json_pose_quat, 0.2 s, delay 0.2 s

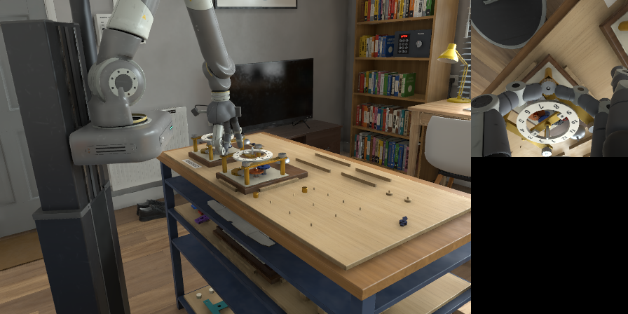R 307 258 109, 0 0 -100, 27 96 0, 18, tips 0 -23 158, 30 103 173, 0 18 160, -30 101 173. Base. Camera 357 -942 461, -1 95 -30, 100 -1 -5
{"arm": {"position": [0.307, 0.258, 0.109], "rotation": [0.000, 0.136, 0.991, 0.001], "gripper": 0.018, "thumb": [0.000, -0.023, 0.158], "index": [0.030, 0.103, 0.173], "middle": [0.000, 0.018, 0.160], "ring": [-0.030, 0.101, 0.173]}, "base": [0.000, 0.000, 0.000]}

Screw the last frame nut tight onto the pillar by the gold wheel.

{"arm": {"position": [0.305, 0.258, 0.108], "rotation": [0.000, -0.298, 0.955, 0.000], "gripper": 0.026, "thumb": [0.000, -0.026, 0.158], "index": [0.030, 0.113, 0.166], "middle": [0.000, 0.023, 0.161], "ring": [-0.030, 0.115, 0.165]}}
